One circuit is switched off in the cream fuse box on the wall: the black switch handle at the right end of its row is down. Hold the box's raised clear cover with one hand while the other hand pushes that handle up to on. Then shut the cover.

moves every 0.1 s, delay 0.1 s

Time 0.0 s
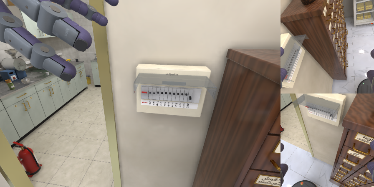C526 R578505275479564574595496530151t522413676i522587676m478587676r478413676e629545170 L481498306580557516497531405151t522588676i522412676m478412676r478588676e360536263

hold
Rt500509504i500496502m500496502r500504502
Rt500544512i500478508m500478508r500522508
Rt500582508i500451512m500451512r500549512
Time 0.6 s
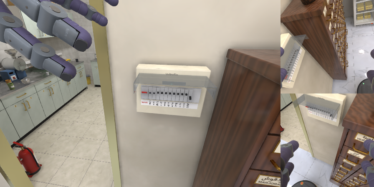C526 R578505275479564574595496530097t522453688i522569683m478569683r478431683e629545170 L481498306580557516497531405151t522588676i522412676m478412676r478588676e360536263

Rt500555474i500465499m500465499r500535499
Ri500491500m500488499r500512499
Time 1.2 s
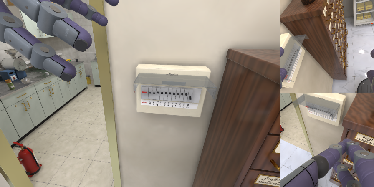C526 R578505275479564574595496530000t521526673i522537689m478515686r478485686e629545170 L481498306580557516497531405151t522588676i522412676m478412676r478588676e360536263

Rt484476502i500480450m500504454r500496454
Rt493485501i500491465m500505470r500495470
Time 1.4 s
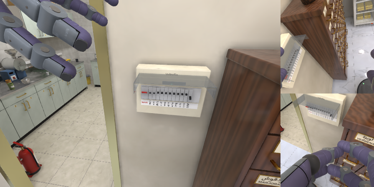C526 R578505275479564574595496530000t508516673i522521669m478508661r478492661e629545170 L481498306580557516497531405151t522588676i522412676m478412676r478588676e360536263

Rt497493500i500505491m500502491r500498491
Ri500504497m500503496r500497496
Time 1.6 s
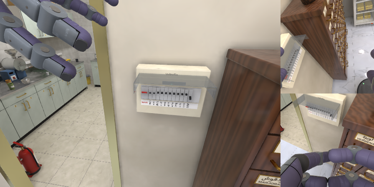C526 R578505275479564574595496530000t502501675i522511636m478511634r478489634e629545170 L481498306580557516497531405151t522588676i522412676m478412676r478588676e360536263

Rt499498501i500502496 Lt500499500i500501500m500501500r500499500
R498503504500499498500 L500502503498499500500t500491500i500509500m500509500r500491500
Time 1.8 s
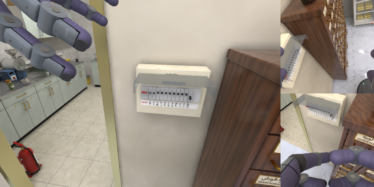C526 R578505275479564574595496530000t501498675i522515634m478512631r478488631e629545170 L481498306580557516497531405151t522588676i522412676m478412676r478588676e360536263

R495507509501499496500t500501500 L501506509495497499500t500488500i500512500m500512500r500488500
R492512516501498493500t500501500 L501511516491494498500t500489500i500511500m500511500r500489500
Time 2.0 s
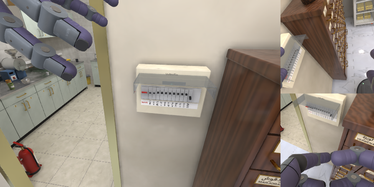C526 R578506276480564574595495530000t500498676i522514631m478513630r478487630e629545170 L481498306580557516498530405151t522585676i522415676m478415676r478585676e360536263

R489516524501496490500 L500515522487492498500t500492500i500511500m500511500r500489500
R486519528502496488500t500501501i500499499 L500517526485491498500t500495500i500511500m500511500r500489500
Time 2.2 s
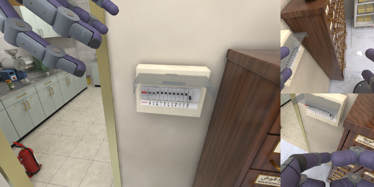C526 R576508279482564574594490531000t500499675i522514631m478514630r478486630e630544172 L481501309580557516502523403133t522576676i522424676m478424676r478576676e360537264

R486520528503496488500 L500518527485491498500t500495500i500511500m500511500r500489500
R486520526502495488500 L499518526485490498500t500494500i500511500m500511500r500489500
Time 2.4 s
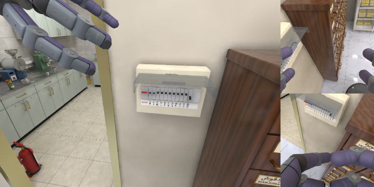C526 R574513285486565574592481534000t500499676i522514631m478514630r478486630e630541173 L481504315580558514509512401123t522572676i522430676m478430676r478570676e360537265

R486520525502495488500e494480500 L499517524485490498500t500493500i500511500m500511500r500489500
R487520525503496488500 L499516523485491497500t500492500i500504500m500504500r500496500
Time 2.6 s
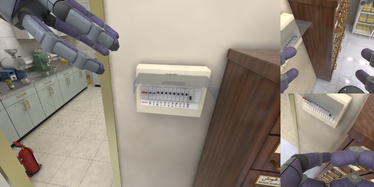C526 R571517291489566575589472537000t500500676i522514630m478514630r478486630e630538174 L481508321580558513516500401114t522569676i522436676m478436676r478564676e360538265

R487520524503496488500 L498517524485491497500t500492500i500505500m500505500r500495500
R486520525503496489500 L498517525485490498500t500491500i500504500m500504500r500496500
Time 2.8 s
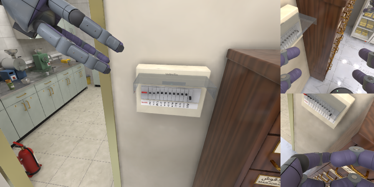C526 R568522297493565575584463539000t500500676i522513630m478514630r478486630e628532174 L481512326581558512523488403103t522564676i522442676m478442676r478558676e360538267

R486520527502496489500 L498517526485490498500t500501500i500505500m500505500r500495500
R487521526502495488500 L499517526485490498500t500490499i500521498m500521498r500479498
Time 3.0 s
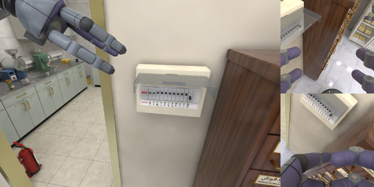C526 R565526302497564576580455541000t500500676i522513630m478514630r478486630e626527174 L481516331581558511530476408097t522559676i522443676m478443676r478557676e360538267

R487521525503495489500 L499517525485490498500t500497500i500501500m500501500r500499500
R488522525503496489500 L499517525485491498500t500498500i500501500m500501500r500499500
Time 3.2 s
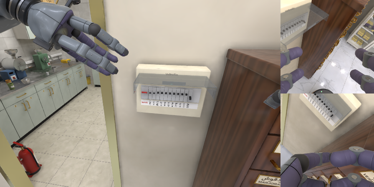C526 R562532309501564577572446544000t500500676i522513630m478514630r478486630e621516176 L480521338581558510537462415083t522555676i522454676m478454676r478546676e361536268

R489521525503496489500 L499517524485491498500t500501500i500490500m500490500r500510500
R488522525502496489500 L500518525486490498500i500494500m500494500r500506500
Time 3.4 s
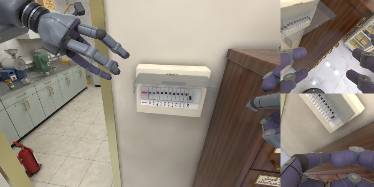C526 R560536314503563578567441545000t500500676i522513630m478514630r478486630e619512177 L480524343581558508541454421084t522554676i522451676m478451676r478549676e362534268

R488523524502496489500 L500517525486490497500i500496500m500496500r500504500
R488523524503496489500e485472525 L501518525485490497500
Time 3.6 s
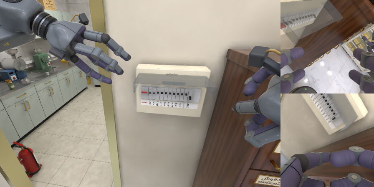C526 R557541319506561579561435546000t500500676i522513630m478514630r478486630e614504181 L480528348581558508546445430088t522555676i522447676m478447676r478553676e362532269

R488523524503495489500e493478534 L502518525485490498500
R490523525502495489500e493480538 L504517525485490498500
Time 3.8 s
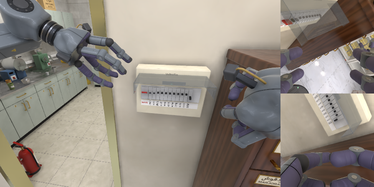C526 R555546325509559580553429546000t500500676i522513630m478514630r478486630e610497186 L481532354582557507549436441089t522554676i522446676m478446676r478554676e364530270

R492524524502496490500e492481541 L506517525485491498500
R491525523502496490500e492483543 L506517525486491497500
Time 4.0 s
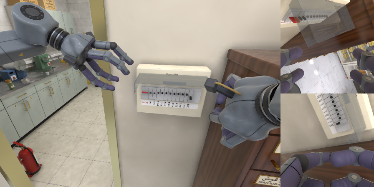C526 R552551330511557581545424547000t500500676i522513630m478514630r478486630e609492194 L481535359582556506552429453089t522554676i522446676m478446676r478554676e366526272

R490525523502496489500e491486545 L506518524486490497500
R490525523502496489500e492491547 L506518524485490498500
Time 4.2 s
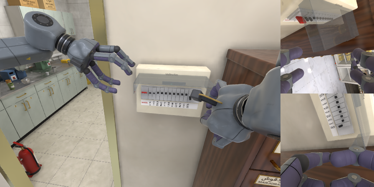C526 R550557335513556582538421548000t500500676i522513630m478514630r478486630e606488204 L482539365583556505554423465089t522554676i522446676m478446676r478554676e368523274

R490525522503496490500e493495549 L508517523485490498500
R493524520503497491500e497500547 L510515521487491498500
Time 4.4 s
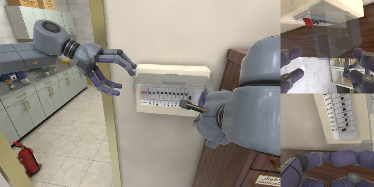C526 R548563340516554583529417548000t500500676i522513630m478514630r478486630e604486215 L484543370583555505555419478089t522554676i522446676m478446676r478554676e371520277

R495521516502497492500e503508544 L510513517489493498500
R497516512501498494500e507511535 L508509513492494498500
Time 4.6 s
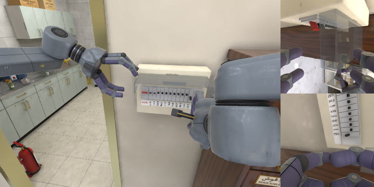C526 R546568345517551584522414547000t500500676i522513630m478514630r478486630e604486225 L486547375584554505554417491089t522554676i522446676m478446676r478554676e375517281

R498511508501498496500e506511525 L507506508494495499500
R498506504501499497500e504507515 L503504503496497500500
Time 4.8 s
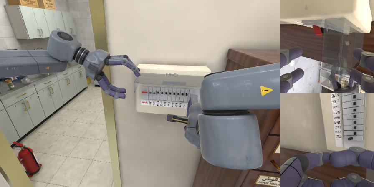C526 R545572348518550585517413547000t500500676i522513630m478514630r478486630e605488233 L488549378584553505553415499089t522554676i522446676m478446676r478554676e376516283

L500501500
hold
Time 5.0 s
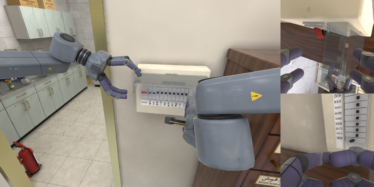C526 R544573349519549585514413547000t500500676i522513630m478514630r478486630e606489237 L489550379584554505553416504089t522554676i522446676m478446676r478554676e377515284

hold
L502500499t500499500i500501500m500501500r500499500
